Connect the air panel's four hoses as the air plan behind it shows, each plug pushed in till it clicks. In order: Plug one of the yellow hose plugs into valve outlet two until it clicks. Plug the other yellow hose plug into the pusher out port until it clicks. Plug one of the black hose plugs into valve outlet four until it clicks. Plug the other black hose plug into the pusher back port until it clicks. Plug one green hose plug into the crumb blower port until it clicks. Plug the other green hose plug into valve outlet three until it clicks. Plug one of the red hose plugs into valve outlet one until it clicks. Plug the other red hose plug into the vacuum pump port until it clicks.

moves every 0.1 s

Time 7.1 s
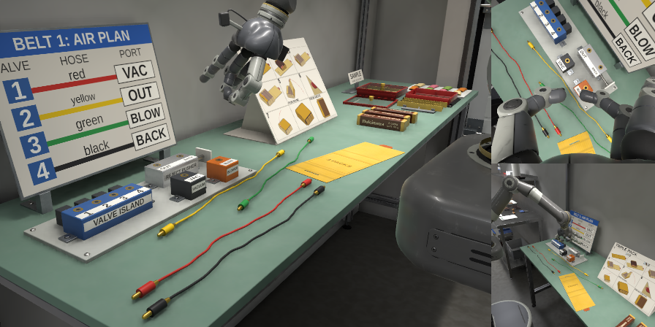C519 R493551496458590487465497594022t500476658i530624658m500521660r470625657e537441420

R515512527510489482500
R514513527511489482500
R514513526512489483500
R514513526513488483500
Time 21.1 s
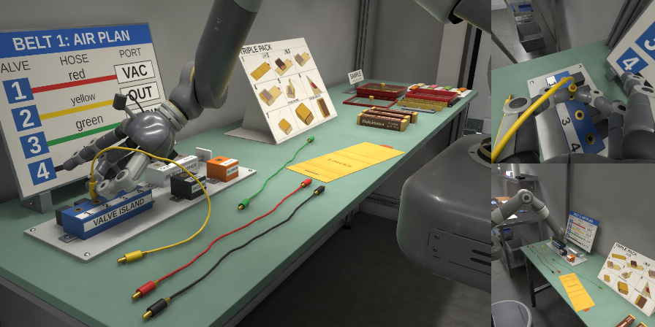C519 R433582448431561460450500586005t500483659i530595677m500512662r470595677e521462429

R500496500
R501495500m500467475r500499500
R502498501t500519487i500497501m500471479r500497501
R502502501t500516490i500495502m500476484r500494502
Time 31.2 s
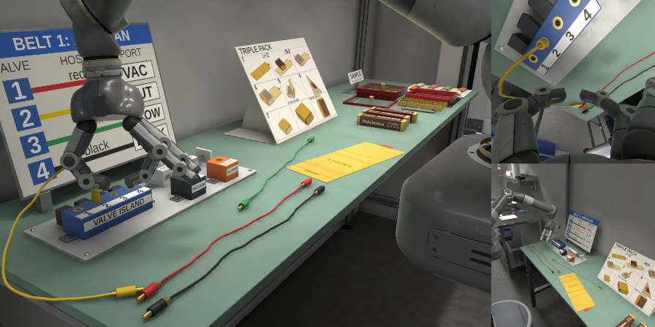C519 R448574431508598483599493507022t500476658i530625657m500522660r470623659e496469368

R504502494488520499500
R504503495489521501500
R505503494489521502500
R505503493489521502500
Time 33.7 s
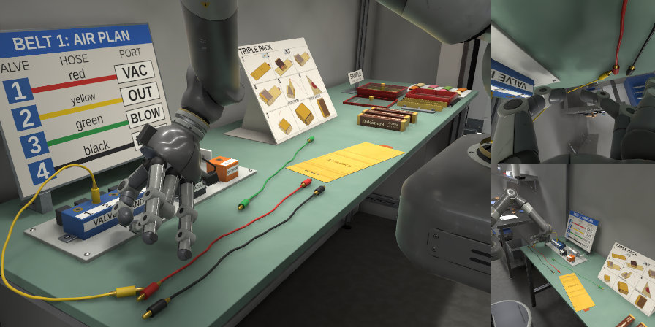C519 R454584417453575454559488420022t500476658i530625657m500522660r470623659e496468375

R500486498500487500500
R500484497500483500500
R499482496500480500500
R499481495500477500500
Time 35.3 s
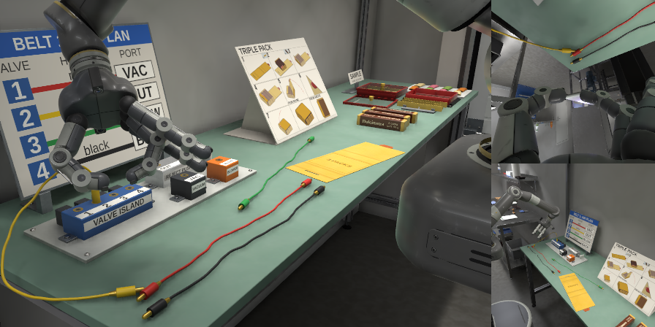C519 R456562404534575444591489540022t500476658i530625657m500522660r470623659e500464387

R501502484500476499500
R501503484500476499500
R501505484500477500500
R502507485500477500500
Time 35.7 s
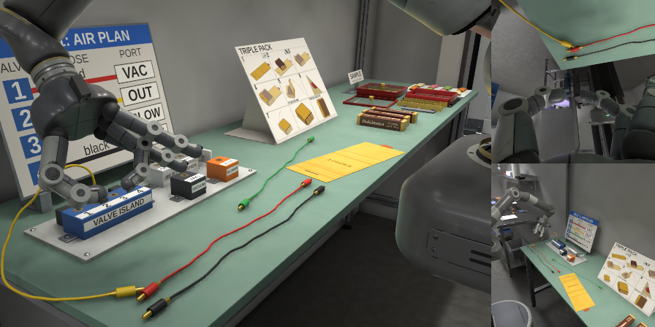C519 R457563397552575459571489570022t500476658i530625657m500522660r470623659e498466382

R502510486500476500500
R501513488500476500500
R500515491500476500500
R500516493500477500500
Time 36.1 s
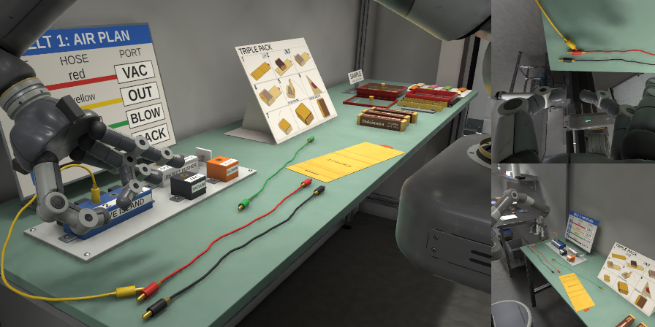C519 R457568392563575481541489591022t500476658i530625657m500522660r470623659e496470376

R501518495500477500500
R501519496501477500500
R500519497501479500500
R500518497500483500500
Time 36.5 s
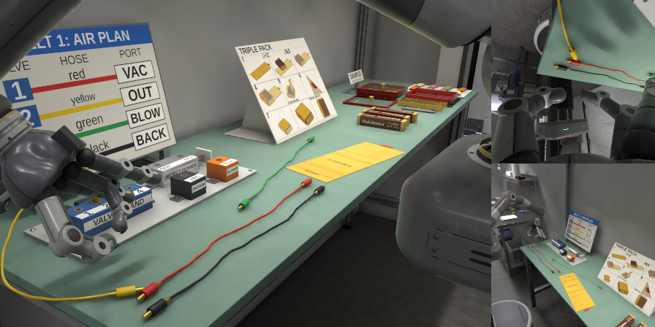C519 R457577391566575503508489599022t500476658i530625657m500522660r470623659e494474368

R501517499500488500500
R501516500500493500500
R500513501500497501500
R499510501
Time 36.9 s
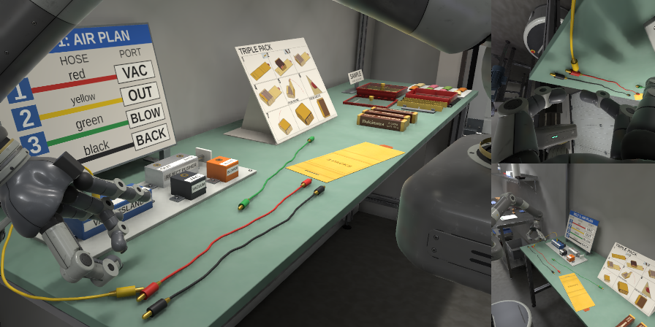C519 R457584391565575511495489599022t500476658i530625657m500522660r470623659e493477366

R500505501
R500503501
hold
hold
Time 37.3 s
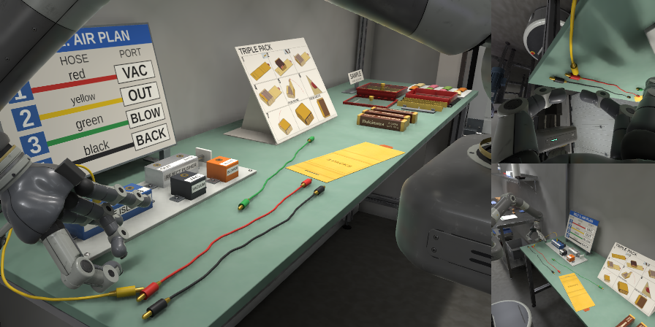C519 R457585391565575511495489599022t500476658i530625657m500522660r470623659e492478366

hold
R501503501
R501508502
R500513503
R500515503501500500500
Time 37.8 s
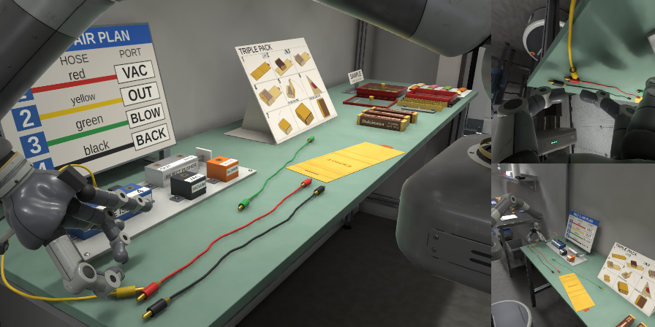C519 R457589392565575511495489599022t500476658i530625657m500522660r470623659e491480366

R500516503
R500516503500500500500
R500513503
R500510502
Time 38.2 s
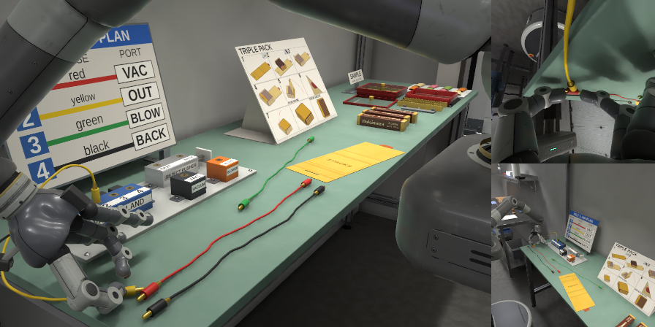C519 R457595393565575512495489599022t500476658i530625657m500522660r470623659e490485367

R501507500
R500505500
hold
hold
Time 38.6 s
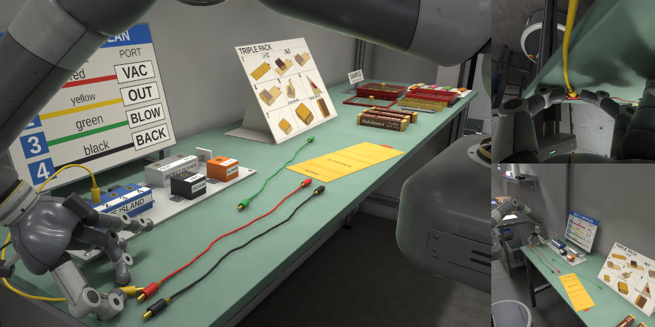C519 R457598394565575512495489599022t500476658i530625657m500522660r470623659e489486367

hold
Rt500504500m500496500r500502498
Rt500505500
Rm500496500
Rt500504500m500496500
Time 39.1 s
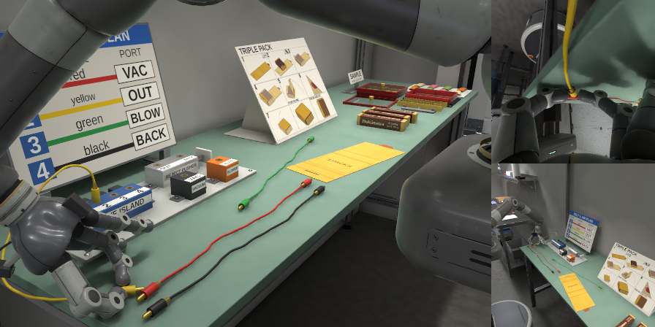C519 R457598394565575512495489599014t500480658i530625657m500518660r470622659e489486367

Rt500503500m500496500
Rt500503500m500496500
Rt500503500m500496500
Rt500499500m500499500
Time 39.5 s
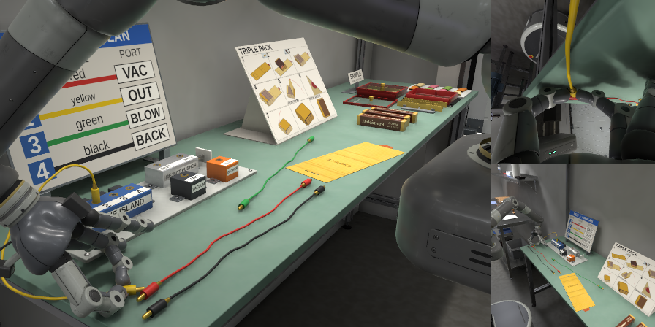C519 R457598394565575512495489599008t500483658i530625657m500514660r470622660e489486367

Rt500505496i500496503m500490494r500501499
Rt500511492i500493506m500480487r500497502
Rt500517489i500493506m500474482r500494505
Rt500517489i500492506m500473481r500492506
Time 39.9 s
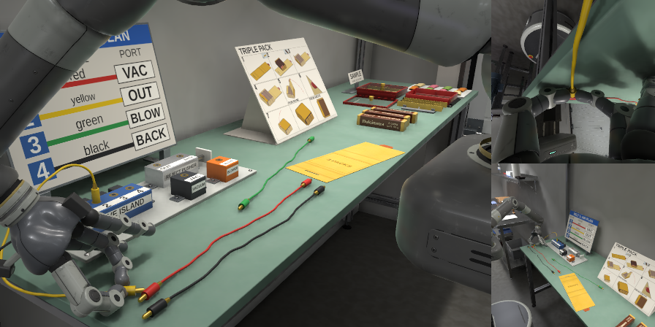C519 R457598394565575512495488599007t500483657i530621660m500513659r470615665e489486367

Rt500518488i500492506m500472479r500494504
Rt500520487i500492506m500470478r500496503
Ri500492506r500499501
R501499499
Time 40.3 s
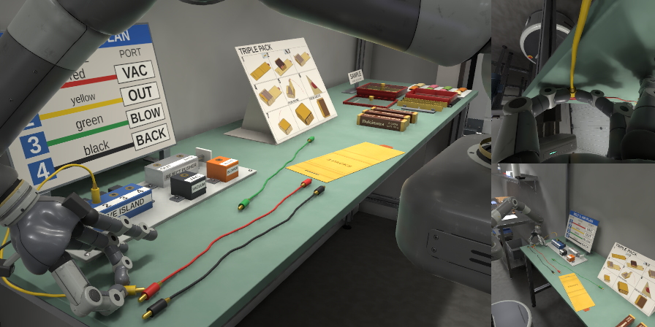C519 R457597394565575513495487599006t500484658i530618662m500513660r470608670e489486367

R501492499
R501482498i500492506
R500473501499502502500t500519487i500492505m500471479r500499500
R500469507499504504500t500516490i500492505m500475484r500497502
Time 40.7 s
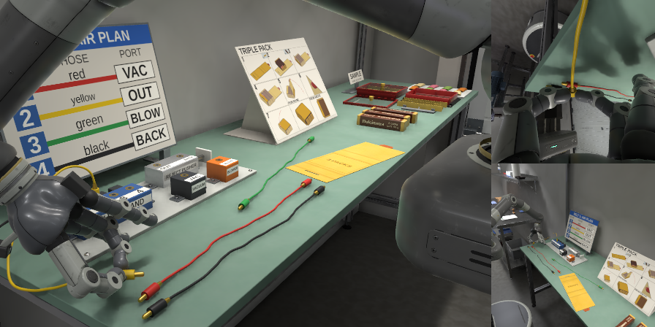C519 R457589394563577511497488599006t500484658i530608669m500513660r470607671e491480367

R500473522499507508500t500513493i500492505m500480488r500495503
R500480535499511513500t500509494i500492505m500484491r500494503
R500485541500513515500t500512493i500491504m500481489r500499501
R499487539501513516500t500511493i500494503m500483489r500499500
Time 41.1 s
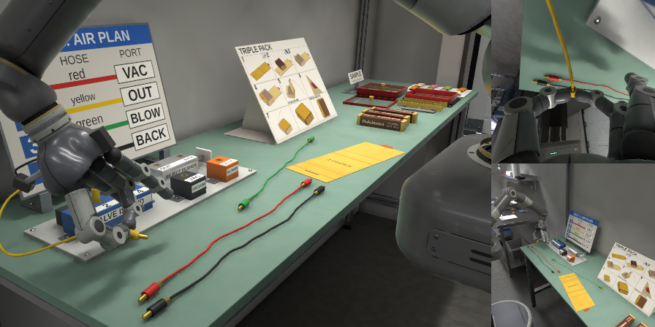C519 R457581408548588501516490598006t500484658i530598675m500513660r470604673e498466375

R499489537502513516500t500513492m500480487r500499500
R500489535503514516500t500515491i500497501m500477485r500499500
R500490535504515517500t500516489m500474482r500498501e519475508
R500491533505514517500t500518487m500472479r500496502e519477505
